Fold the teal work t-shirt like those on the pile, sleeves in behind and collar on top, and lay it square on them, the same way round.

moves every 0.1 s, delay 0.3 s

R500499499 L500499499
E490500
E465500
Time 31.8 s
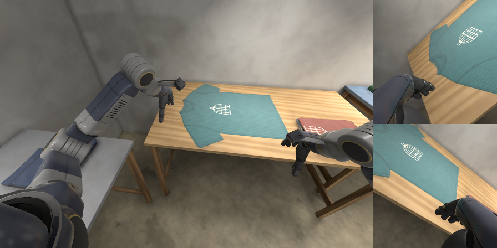C543 R586607323500600500523500597096t515488623i521606624m504606625r487607622l472604602e622598245 L481596370500600500477500403096t515512623i521394624m504394625r487393622l472396602e417589316 E514543

R499500499 L499500499 E432500
E403501
E387501
E390501
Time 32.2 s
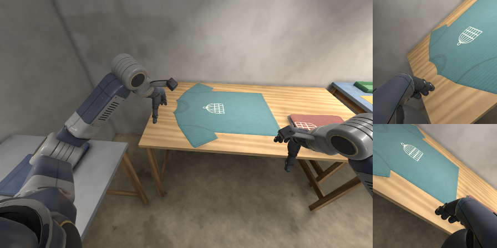C543 R574607333500600500511500599096t515488623i521606624m504606625r487607622l472604602e619598260 L464596366500600500489500401096t515512623i521394624m504394625r487393622l472396602e407589305 E506543

E411500
E445500
hold
hold
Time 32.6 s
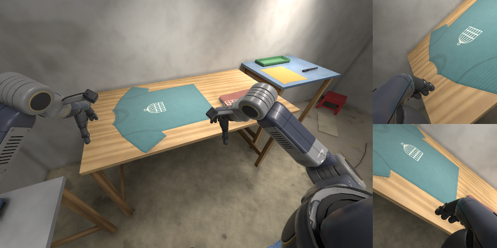C543 R521607354500600500465500594096t515488623i521606624m504606625r487607622l472604602e593598310 L407596334500600500535500406096t515512623i521394624m504394625r487393622l472396602e384589254 E480543

hold
hold
hold
hold
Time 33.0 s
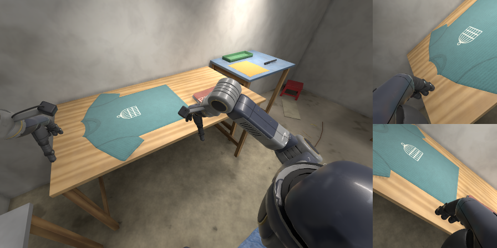C543 R509607355500600500456500590096t515488623i521606624m504606625r487607622l472604602e586598318 L398596325500600500544500410096t515512623i521394624m504394625r487393622l472396602e382589243 E474543

R501503499 L498504497
R501509498 L496509494
R501516497 L492517491
R502522497 L488524488
R502527497 L485530485
R503530497e505519480 L484533484
